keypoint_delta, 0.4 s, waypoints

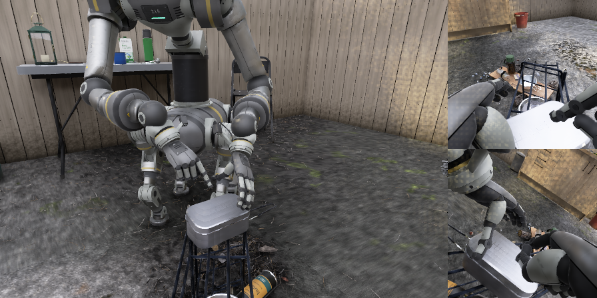R -77 306 621, 20 97 11, 64 -4 -76, 0, tips 27 65 80, 24 89 104, 5 34 54, -9 31 49, -19 31 46. L -2 331 595, -55 81 -21, -48 -9 88, 81, tips 13 30 90, 18 -110 89, 3 -111 91, -11 -110 88, -25 -101 75. Camera 790, 0 33 94, 100 0 0

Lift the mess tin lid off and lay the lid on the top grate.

R577504489485500509483504507t501501500i501504497m500500499r500500501l501500501 L562538549457451448468437453t500501498i500500500m500500500r501499500l499496495
